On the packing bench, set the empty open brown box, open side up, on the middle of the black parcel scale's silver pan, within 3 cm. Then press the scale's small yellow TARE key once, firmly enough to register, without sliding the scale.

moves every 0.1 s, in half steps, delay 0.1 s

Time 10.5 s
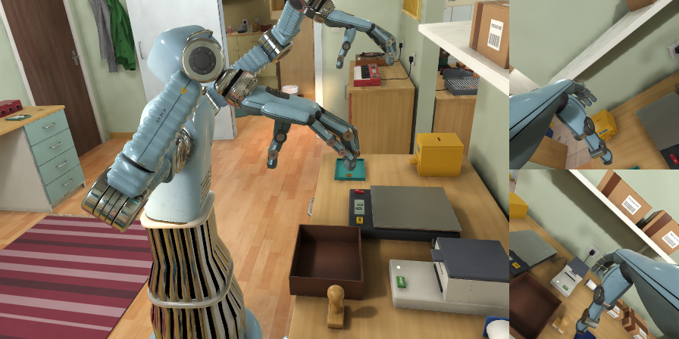C525 R519572404500600500599500490108t516523626i525655627m507655627r489656622l472656603e432581399 L571552517500600500401500510108t516477626i525345627m506345627r489344622l472344603e514543585

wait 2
Re497498499 L500502500e499498503
R500502500e493494500 Le499492505
Re488492500 Le500488507
Re487490498 Le499486510
Re486488499 Le499484510
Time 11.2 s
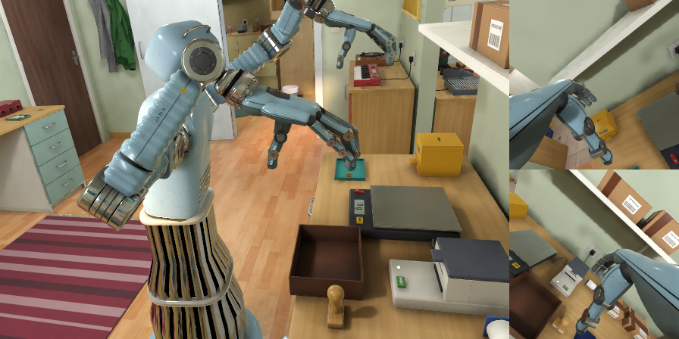C525 R519572404500600500599500490108t516523626i525655627m507655627r489656622l472656603e430579399 L571552517500600500401500510108t516477626i525345627m506345627r489344622l472344603e514541586

Re484486500 Le497482511
Re484484500 L501502502e497480511
Re482484501 Le497480511
Re482484501 Le497478511
Re485484502 L498500501e496478509
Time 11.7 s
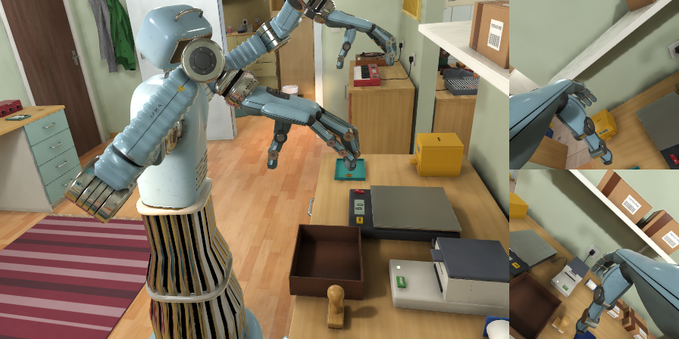C525 R519572404500600500599500490108t516523626i525655627m507655627r489656622l472656603e425575399 L572552517500600500401500510108t516477626i525345627m506345627r489344622l472344603e513535589

Re485484502 Le498480508
R498500501e488486503 Le498482508
R499496503e489486502 Le497482506
Re492490502 L498498501e499488505
Le499490503
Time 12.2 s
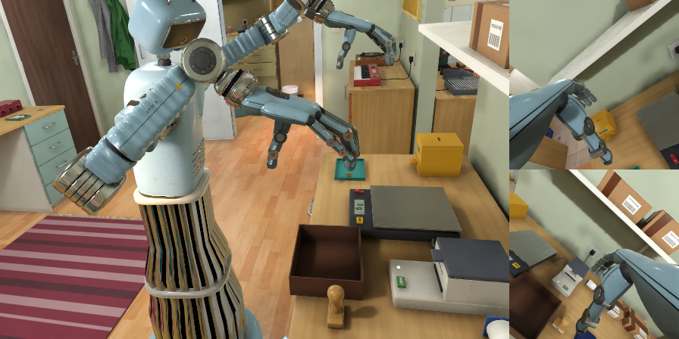C525 R519572404500600500599500490108t516523626i525655627m507655627r489656622l472656603e422571400 L571552517500600500401500510108t516477626i525345627m506345627r489344622l472344603e512530591

hold
hold
hold
hold
hold
hold
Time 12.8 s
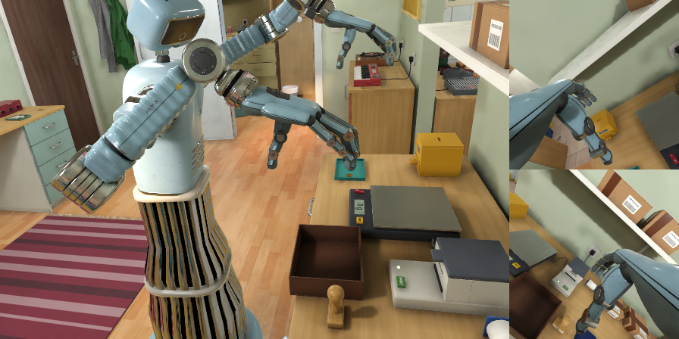C525 R519572404500600500599500490108t516523626i525655627m507655627r489656622l472656603e422570400 L571552517500600500401500510108t516477626i525345627m506345627r489344622l472344603e512529591

R495518512499500494500t500507501i500490500m500491500r500491500l501495503
R490542527500498488500t500509502i500488500m500488500r500488500l500491503
R485564538500498484500t500511500i500488500m500488500r500488500l500489502
R485578546499498482500t500511500i500488500m500488500r500488500l500488500
R484582548499496482500t500512500i500488500m500488500r500488500l500489499
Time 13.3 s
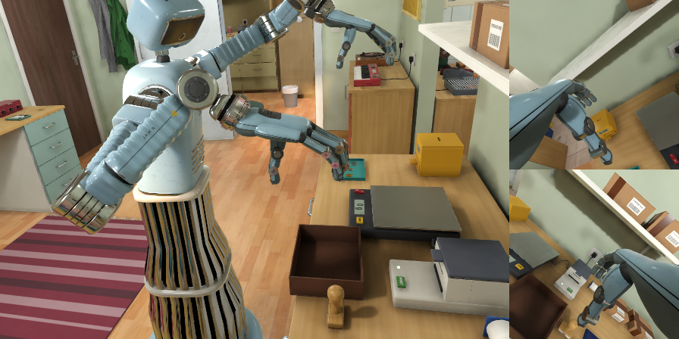C525 R517585412512599499599488491089t516535627i525640627m506641627r489641622l473642607e415588404 L571552517500600500401500510108t516477626i525345627m506345627r489344622l472344603e512529591

R483584551501496481500t500508500i500488500m500488500r500488500l500489499
R484586548501496481500i500488500m500488500r500488500l500489500
R485586546501496481500t500505498i500488500m500488500r500488500l500488500
R485588543501498481500t500507500i500495500m500495500r500495500l500495500
R485588538499498482500t500512500i500495500m500495500r500495500l500496500
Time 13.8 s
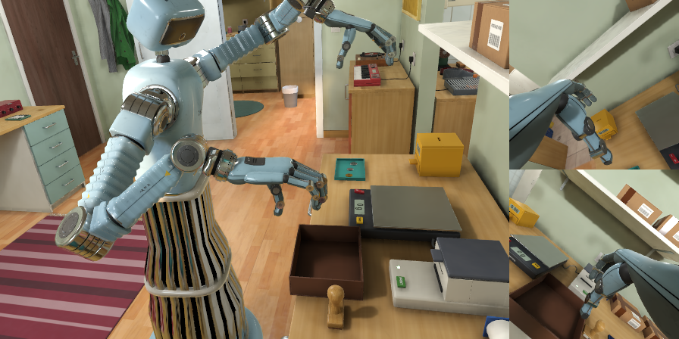C525 R513609425530595500595470493060t516546628i525622627m506622627r489623622l473624606e399614423 L571552517500600500401500510108t516477626i525345627m506345627r489344622l472344603e512529591

R487584533499496482500t500512500
R490580527499496482500t500501500i500498500m500498500
R493568516500498484500t500504500i500495500m500497500
R495552507502498487500t500502500i500499500m500499500
R498528501t500507500i500497500m500498500
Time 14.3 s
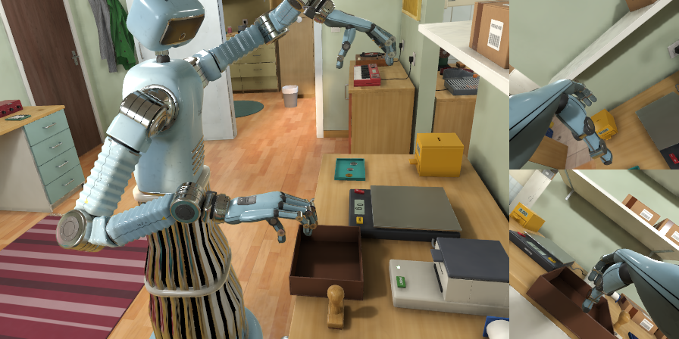C525 R512628431545589500589455496046t516556628i525617627m506619627r489620622l473623606e386622443 L571552517500600500401500510108t516477626i525345627m506345627r489344622l472344603e512529591

Rt500503500i500502500m500501500
R500500500500500500500i500502500
Rm500501500
hold
R500502500t500503499i500495500m500495500r500495500l500495500
R500516500
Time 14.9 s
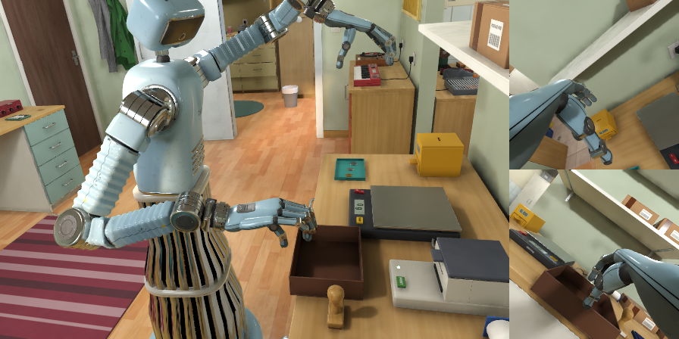C525 R512630431546589500589454496044t516559628i525619627m506619627r489620622l473623606e386622443 L571552517500600500401500510108t516477626i525345627m506345627r489344622l472344603e512529591

R498532501t500504499i500495500m500495500r500495500l500495500
R498540501t500505499i500495500m500495500r500495500l500495500
R499540503t500505499i500495500m500495500r500495500l500495500
R499536503t500505500i500495500m500495500r500495500l500495500
R500530500t500505501i500495500m500495500r500495500l500495500
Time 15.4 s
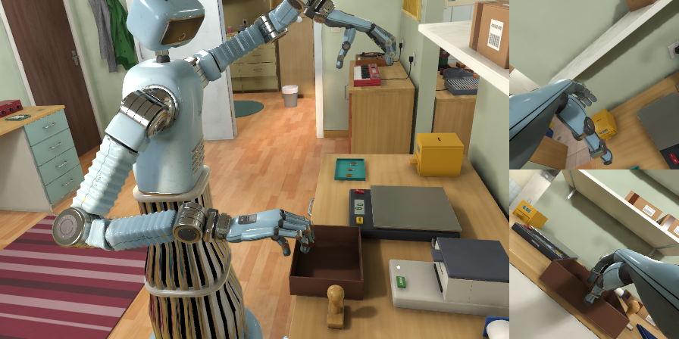C525 R512639431546589500589454496027t517567626i525610627m506611627r489611622l473614606e384622444 L571552517500600500401500510108t516477626i525345627m506345627r489344622l472344603e512529591

R500522500t500504500i500495500m500495500r500495500l500495500
R498514501t500505500i500495500m500495500r500495500l500495500
R498506501i500495500m500495500r500495500l500495500
Ri500495500m500495500r500495500l500495500
Ri500495500m500495500r500495500l500495500
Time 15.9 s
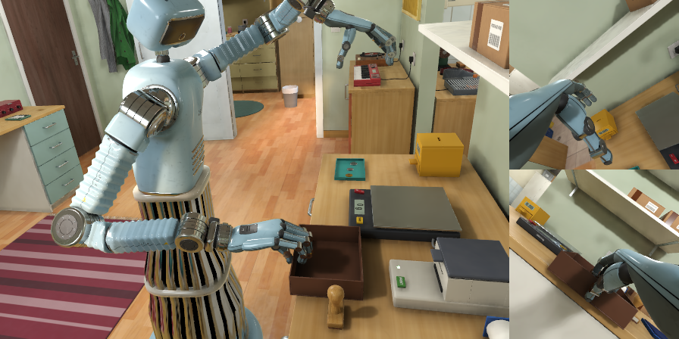C525 R511644431546589500589454496012t517575627i525602627m506603627r489604622l472606606e384621444 L571552517500600500401500510108t516477626i525345627m506345627r489344622l472344603e512529591

Rt499505499i500495500m500495500r500495500l500495500
Rt499506499i500495500m500495500r500495500l500495500
Rt500505499i500495500m500495500r500495500l500495500
Rt500495501i500499499m500500499r500495500l500495500
Rt501499500i499496498m500500499r500496500
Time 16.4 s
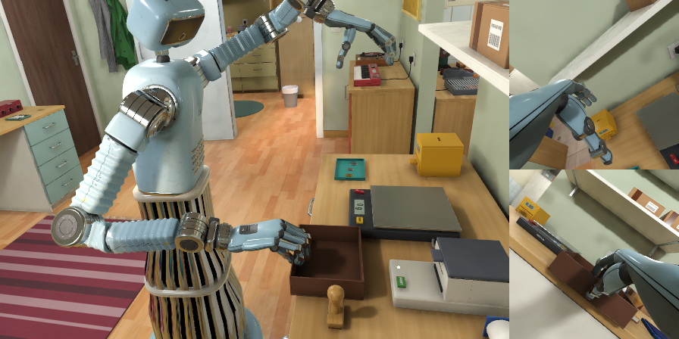C525 R511644431546589500589454496002t516578627i525597628m506595627r489596622l472598606e384621444 L571552517500600500401500510108t516477626i525345627m506345627r489344622l472344603e512529591

R500500500t501505498i498494497m500499499l500499500
Rt501510496i499494498l500499500
hold
hold
Rt500506497
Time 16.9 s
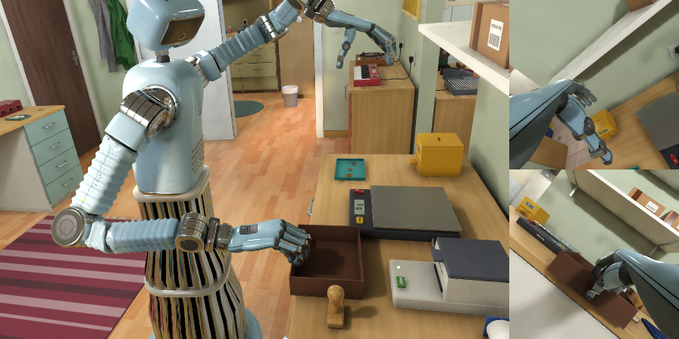C525 R512644431545589500589455496001t517578625i525595627m506595626r489593622l472596606e384621444 L571552517500600500401500510108t516477626i525345627m506345627r489344622l472344603e512529591

Ri499494498l501498500
hold
Rm500499500
R498496501
hold
Rl500499499
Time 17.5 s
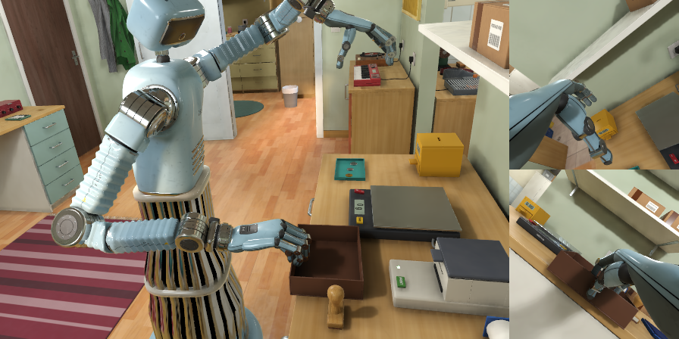C525 R511643431545589500589455496000t517577624i525595626m506594626r489593622l472595607e384621444 L571552517500600500401500510108t516477626i525345627m506345627r489344622l472344603e512529591

R500500500
R500488500
R500468500
R500448500
R499434503
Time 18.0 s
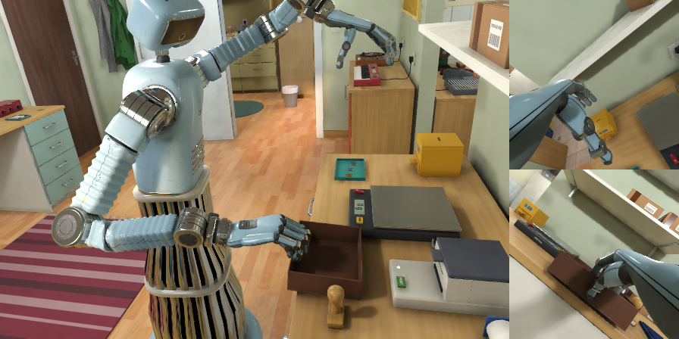C525 R511637431545589500589455496000t517577624i525595627m506594626r489592622l472595606e384622444 L571552517500600500401500510108t516477626i525345627m506345627r489344622l472344603e512529591

R499434503
R500444500
R500462500
R500482500
hold
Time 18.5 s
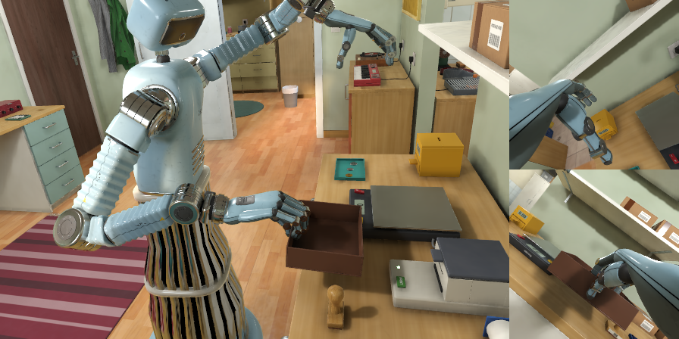C525 R512625431545589500589455496000t517577624i525595627m506594626r489592622l472595606e386621441 L571552517500600500401500510108t516477626i525345627m506345627r489344622l472344603e512529591

R498498501499500498500
R498500501
hold
R509498511
R526494529i498494498e537536520
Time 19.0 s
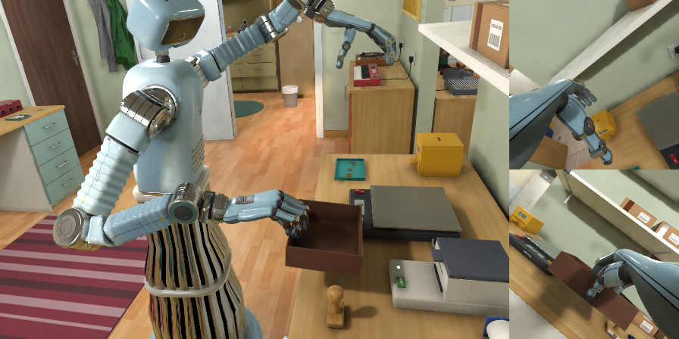C525 R512625432546589500589454496000t517577624i525595627m506594626r489592622l472595606e387623442 L571552517500600500401500510108t516477626i525345627m506345627r489344622l472344603e512529591

R543492551499500498500t501506498e561554534
R557492567e578560543
R565490573500500496500e588558549
R569490576t500505499e593550553
R571492572e595540554
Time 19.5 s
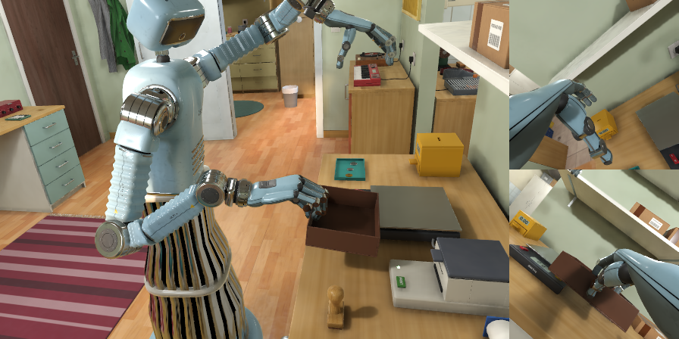C525 R528623449547588499588453496000t517578624i524595627m506594626r489592622l472595606e409638454 L571552517500600500401500510108t516477626i525345627m506345627r489344622l472344603e512529591

R575492570501500497500e592528548
R579496565500498496500l501499499e584516526
R582498559500498496500e579506505
R586502550t500505498e580498498
R589506543501500497500l501500500e580492491
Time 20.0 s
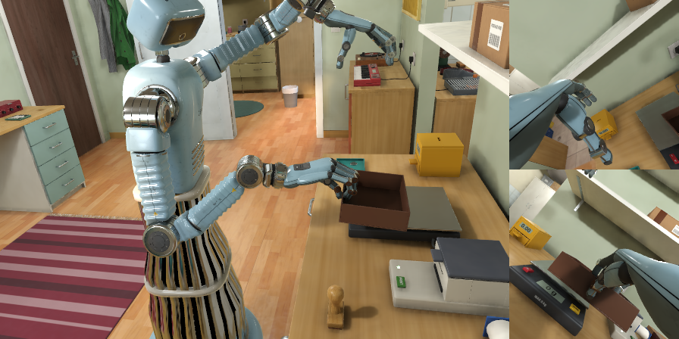C525 R551623467549587500587451496001t517577624i524595627m506594626r489592622l473595605e433642461 L571552517500600500401500510108t516477626i525345627m506345627r489344622l472344603e512529591

R591512538500500496500e574490497
R589520530500500496500e567488496
R574528524l500501500e552490502
R554536518500500496500e530494508
R534536511e513498502
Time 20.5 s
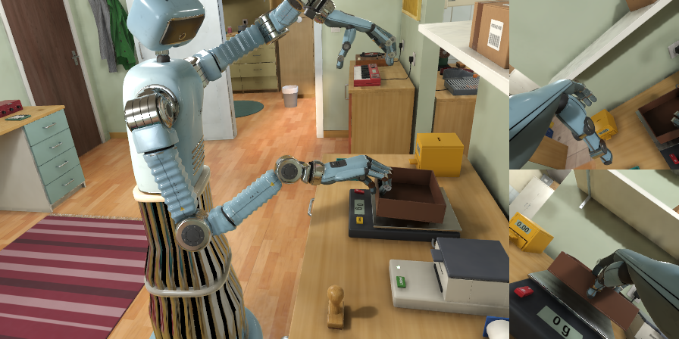C525 R573629475550586500586450496000t517578624i524595627m506594626r489592622l473598606e450639461 L571552517500600500401500510108t516477626i525345627m506345627r489344622l472344603e512529591

R514532504e500498493 L498498501
R503522498501500497500e493500492
R498510497t500503499m500499499l500500499
hold
hold
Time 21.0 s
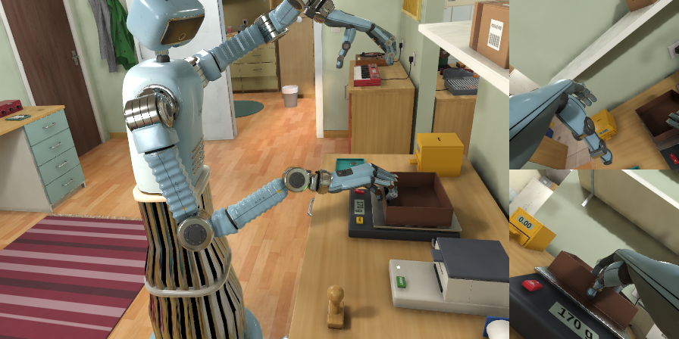C525 R575633476552585500585448496000t517579624i524595627m506594626r489593622l473598605e450639460 L571552518500600500401500510108t516477626i525345627m506345627r489344622l472344603e512529591

hold
Rt501508500i500497499
Rt500499500i500499500m500500501
Rt500498500i500502500m500502500r500502500l500502500
Rt500496500i500503500m500504500r500505500l500504500
